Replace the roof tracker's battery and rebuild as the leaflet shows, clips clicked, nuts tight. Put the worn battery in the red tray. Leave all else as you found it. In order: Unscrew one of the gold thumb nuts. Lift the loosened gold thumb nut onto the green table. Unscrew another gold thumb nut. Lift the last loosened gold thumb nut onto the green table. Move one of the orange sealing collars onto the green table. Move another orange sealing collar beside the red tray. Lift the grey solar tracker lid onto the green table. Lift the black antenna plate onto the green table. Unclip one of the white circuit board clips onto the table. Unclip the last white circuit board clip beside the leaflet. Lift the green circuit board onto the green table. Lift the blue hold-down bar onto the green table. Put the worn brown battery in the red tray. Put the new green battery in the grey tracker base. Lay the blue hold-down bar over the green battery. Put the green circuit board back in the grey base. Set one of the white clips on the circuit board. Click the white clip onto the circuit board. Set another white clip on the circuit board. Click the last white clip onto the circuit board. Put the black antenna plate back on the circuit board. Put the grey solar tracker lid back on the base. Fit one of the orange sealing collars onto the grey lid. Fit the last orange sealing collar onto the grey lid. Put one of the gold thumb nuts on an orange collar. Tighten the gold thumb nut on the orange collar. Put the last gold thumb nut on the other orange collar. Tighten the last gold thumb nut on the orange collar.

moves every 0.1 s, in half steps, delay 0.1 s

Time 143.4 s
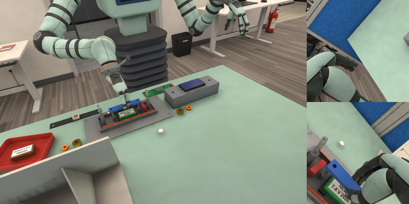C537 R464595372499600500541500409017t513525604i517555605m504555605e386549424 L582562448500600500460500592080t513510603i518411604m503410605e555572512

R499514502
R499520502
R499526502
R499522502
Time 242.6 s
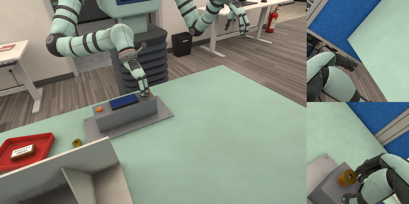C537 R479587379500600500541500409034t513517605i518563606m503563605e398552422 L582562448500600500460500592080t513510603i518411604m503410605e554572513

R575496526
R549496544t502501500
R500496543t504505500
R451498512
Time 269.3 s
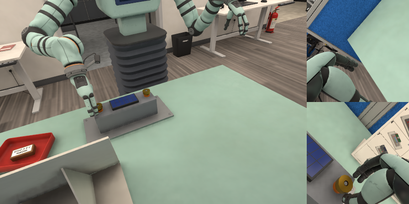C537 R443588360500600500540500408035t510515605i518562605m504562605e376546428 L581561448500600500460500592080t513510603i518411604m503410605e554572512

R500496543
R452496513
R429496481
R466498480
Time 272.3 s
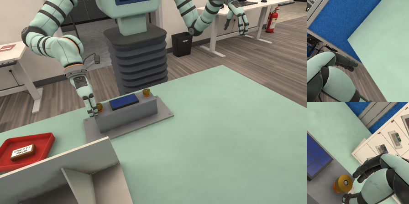C537 R443588359500600500540500408035t511515605i518562605m504562605e376546428 L581561448500600500460500592080t513510603i518411604m503410605e554572512

R503494542
R452496513
R426498481
R466498480
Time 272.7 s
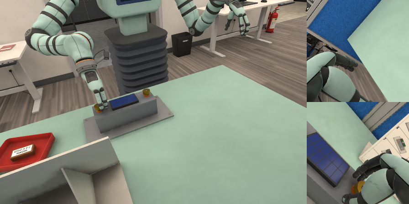C537 R445588366500600499540499408035t513516605i518562605m504566606e374547430 L582562448499600500460500592080t513510603i518411604m503410605e554572513

R516496491500494500500
R528496499500456500500i500498500
R512498502502416501500e491470484
R499496502500398500500e496470482
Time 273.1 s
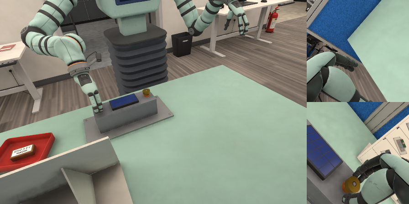C537 R443588363500600500553500415033t513516605i518562605m504562605e373544428 L582562448500600500460500592080t513510603i518411604m503410605e554572512

R497494501499404497500
R498492499499440497500
hold
hold
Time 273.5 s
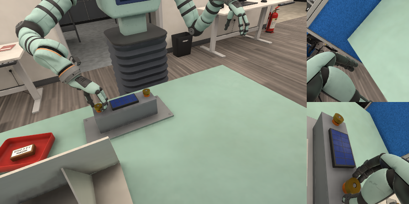C537 R443588363500600500593500464033t513516605i518562605m504562605e374539424 L582562448500600500460500592080t513510603i518411604m503410605e554572513

hold
hold
Rt500503500i500497500m500498500
Rt500506500i500495500m500492500
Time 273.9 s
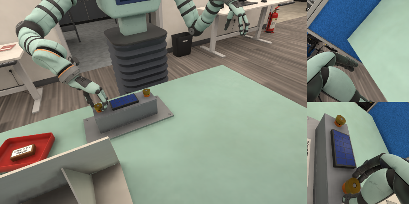C537 R443588363500600500594500465033t513517605i518562605m504562605e374539424 L582562448500600500460500592080t513510603i518411604m503410605e554572513

Ri500495500
Rt500505500i500494500m500495500
Rt500502500i500498500m500501500
Rt500509498i500495498m500499499
Rt501516495i499491497m500496498
Rt501517495i499490497
R501496503500506500500t501512496i499492498
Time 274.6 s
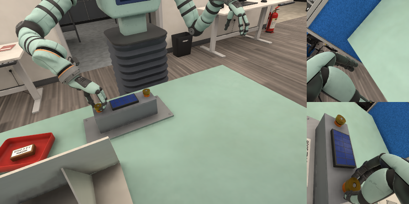C537 R443588363500600500594500465021t513522605i518556605m504556605e374539424 L582562448500600500460500592080t513510603i518411604m503410605e554572513

R501496503500544500500t501514496i500490497m500496499
R501498503500584500500t501512497i500492498e483508518
R499498502500600500500
R500496500500604500500t503514496i499492497
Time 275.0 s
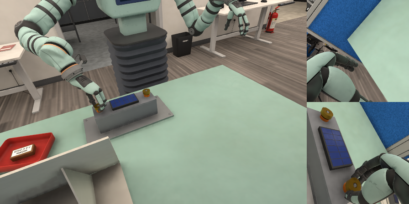C537 R444588363500600501577501436021t511523604i518556605m503556605e372540427 L582562448500600500460500592080t513510603i518411604m503410605e554572513

R500496500497606501500t504515496i498490497m500493498
R499496497497598501500t505516495
R500496500498560499500t507517495i499489497
R504496502498522499500m500497499
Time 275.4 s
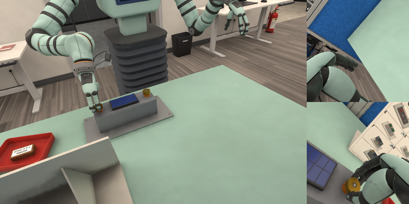C537 R443588363500600500511500401019t508523604i518555605m503554605e379548428 L582562448500600500460500592080t513510603i518411604m503410605e554572512

Rt510517495
hold
R502496501502508501500t512518494m500496498
R502496501502544501500
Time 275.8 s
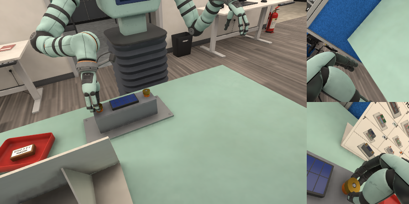C537 R443588363501600499501499400019t507523604i519555605m503554605e381550428 L582562448500600500460500592080t513510603i518411604m503410605e554572512

R503496499500584500500
R504496500500602500500
R506496501500598500500t507517495
R509498500501560503500
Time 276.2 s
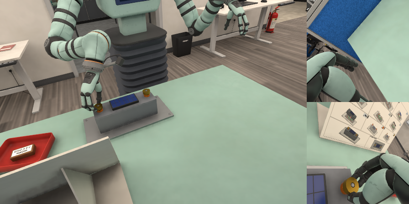C537 R442588363501600500450500413016t506524603i518554605m503551603e396558428 L582561448500600500460500592080t513510603i518411604m503410605e554572512

R510496498501520503500t510517495i499489497m501498500
Rt511516496
Rm500497499
Rm500497499
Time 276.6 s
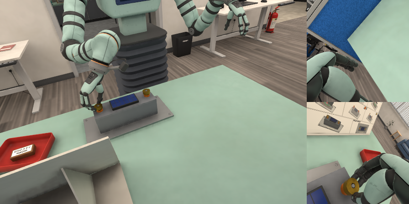C537 R443588363500600500429500429012t501527602i518553605m504551604e406562430 L582562448500600500460500592080t513510603i518411604m503410605e554572512

Rt512506500i499497499m500504501
Rt511489503i499512501m500516502
Rt510477502i500522500m500521502
Rt511475502i500522500m500520501
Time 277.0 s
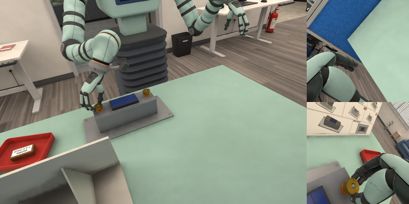C537 R443588363500600499429499429026t505521604i518559606m503560605e407561429 L582562448500600500460500592080t513510603i518411604m503410605e554572512

Rt505483500i500513500
Rt502493499
hold
R498494504
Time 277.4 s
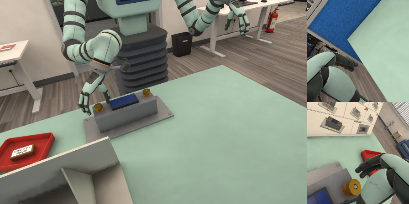C537 R444588362500600500429500429062t513502605i518577606m503576606e407561429 L582562448500600500460500592080t513510603i518411604m503410605e554572513

R499476502
R499460502t500501500
R500460504500488500500
R499466506500476500500
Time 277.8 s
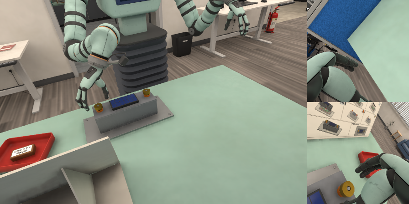C537 R444582363500600500430500428062t513502604i518577606m503576606e409562429 L582562448500600500460500592080t513510603i518411604m503410605e554572513

R495470513500468500500
R492472519500466500500
R493474521500466500500
R494476524500464500500e447488501
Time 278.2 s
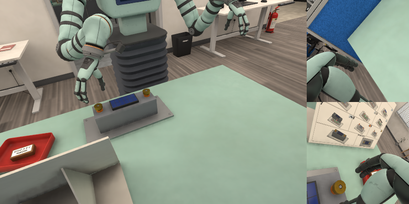C537 R443576365500600500450500414062t513503604i518577606m503576606e402561429 L582562448500600500460500592080t513510603i518411604m503410605e554572513

R493478526500464500500e444484502
R493480530500464500500e450486505
R493480530500464500500
R491482529503464499500
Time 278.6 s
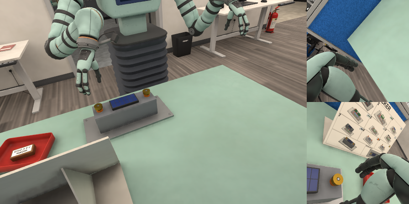C537 R442572371500600499476499403062t513503604i518577606m503576606e390558430 L582562448500600500460500592080t513510603i518411604m503410605e554572512

R491482529503464499500
R493484530500466500500
R493484530500466500500
R493484530500464500500
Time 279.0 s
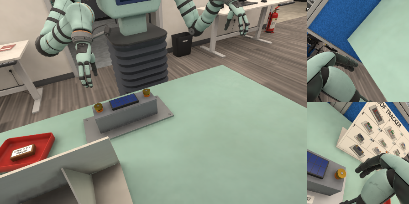C537 R440569378500600499503499400062t513503604i518577606m503576606e380555433 L582562448500600500460500592080t513510603i518411604m503410605e554572512

R493484530501464498500
R492484528503466499500
R494486524502472501500
R494488520500478500500
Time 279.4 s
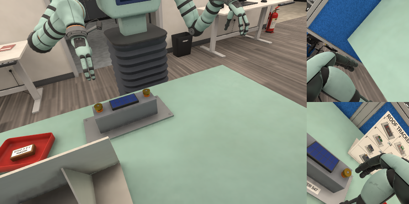C537 R439566384500600500529500404062t513503604i518577606m503576606e371552437 L582562448500600500460500592080t513510603i518411604m503410605e554572512

R496490516501484498500
R497492510500490500500
R499496506500494500500
hold
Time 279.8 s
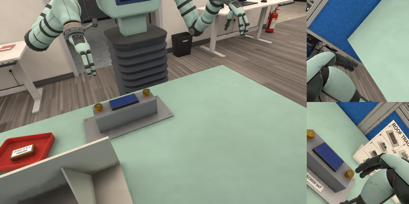C537 R438564386500600499540499408062t513503604i518577606m503576606e368550439 L582562448500600500460500592080t513510603i518411604m503410605e554572512

hold
hold
hold
hold
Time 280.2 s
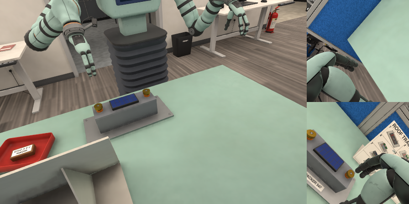C537 R438565386500600500540500408062t513503604i518577606m503576606e368550439 L582562448500600500460500592080t513510603i518411604m503410605e554572512

hold
hold
hold
hold
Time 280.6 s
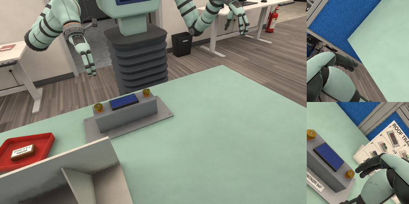C537 R438565386500600500540500408062t513503604i518577606m503576606e368550439 L582562448500600500460500592080t513510603i518411604m503410605e554572512

done
